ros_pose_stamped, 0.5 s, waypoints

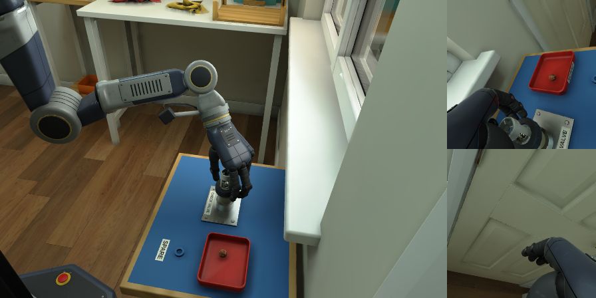R 533 -162 1025, 0 0 -100, 100 0 0, 96, tips 15 -12 123, 21 106 124, 4 106 125, -13 107 122, -28 104 102. L 449 377 828, 0 0 -100, -93 37 0, 54, tips 15 -12 124, 24 -81 126, 6 -82 126, -10 -40 66, -21 -38 58. Base. Camera 674 -67 1325, -37 69 -62, 87 49 3
right_pose: {position: {x: 0.5332, y: -0.1620, z: 1.0251}, orientation: {x: -0.707, y: -0.707, z: 0.001, w: 0.000}}
right_gripper: {position: 0.0960}
right_thumb: {thumb_x: 0.0149, thumb_y: -0.0120, thumb_z: 0.1231}
right_index: {index_x: 0.0211, index_y: 0.1056, index_z: 0.1242}
right_middle: {middle_x: 0.0039, middle_y: 0.1063, middle_z: 0.1253}
right_ring: {ring_x: -0.0125, ring_y: 0.1067, ring_z: 0.1216}
right_little: {little_x: -0.0282, little_y: 0.1043, little_z: 0.1022}
left_pose: {position: {x: 0.4490, y: 0.3768, z: 0.8276}, orientation: {x: 0.563, y: -0.827, z: 0.000, w: 0.002}}
left_gripper: {position: 0.0545}
left_thumb: {thumb_x: 0.0145, thumb_y: -0.0120, thumb_z: 0.1244}
left_index: {index_x: 0.0241, index_y: -0.0814, index_z: 0.1255}
left_middle: {middle_x: 0.0060, middle_y: -0.0816, middle_z: 0.1256}
left_ring: {ring_x: -0.0099, ring_y: -0.0401, ring_z: 0.0657}
left_little: {little_x: -0.0211, little_y: -0.0384, little_z: 0.0578}
base: {forward: 0.0000, left: 0.0000, turn_left: 0.000}

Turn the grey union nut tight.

right_pose: {position: {x: 0.5333, y: -0.1624, z: 1.0250}, orientation: {x: -0.707, y: -0.707, z: 0.000, w: 0.000}}
left_pose: {position: {x: 0.4500, y: 0.3754, z: 0.8277}, orientation: {x: 0.880, y: -0.475, z: 0.000, w: 0.001}}
left_gripper: {position: 0.0547}
left_thumb: {thumb_x: 0.0146, thumb_y: -0.0121, thumb_z: 0.1244}
left_index: {index_x: 0.0237, index_y: -0.0820, index_z: 0.1255}
left_middle: {middle_x: 0.0060, middle_y: -0.0808, middle_z: 0.1256}
left_ring: {ring_x: -0.0099, ring_y: -0.0400, ring_z: 0.0662}
left_little: {little_x: -0.0213, little_y: -0.0393, little_z: 0.0594}
base: {forward: 0.0000, left: 0.0001, turn_left: 0.000}
